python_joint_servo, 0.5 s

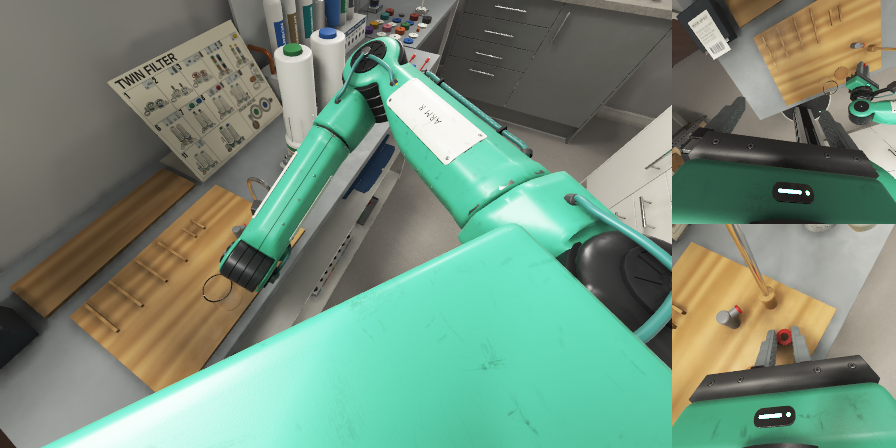R joints 90 7 -120 120 -133 95 140, 466 -16 32, 62 -20 -76, -30 -95 1, 22. L joints -10 129 33 123 133 -84 46, 403 300 384, 0 0 -100, 0 -100 0, 110. Torso joints 665. Base. Head -25 57. Camera 118 -28 583, 49 -24 -84, -43 -90 0
right.servo_j([1.579, 0.115, -2.096, 2.102, -2.328, 1.653, 2.442])
right.gripper.move(0.022)
left.servo_j([-0.170, 2.254, 0.583, 2.147, 2.314, -1.464, 0.802])
left.gripper.move(0.110)
torso.move(0.665)
base.move(0.000, 0.000, 0.000)
head.move(-0.444, 0.989)

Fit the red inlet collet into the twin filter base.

right.servo_j([1.685, 0.144, -2.000, 2.168, -2.205, 1.686, 2.404])
right.gripper.move(0.000)
left.servo_j([-0.167, 2.258, 0.580, 2.144, 2.318, -1.464, 0.799])
torso.move(0.664)
head.move(-0.443, 0.988)
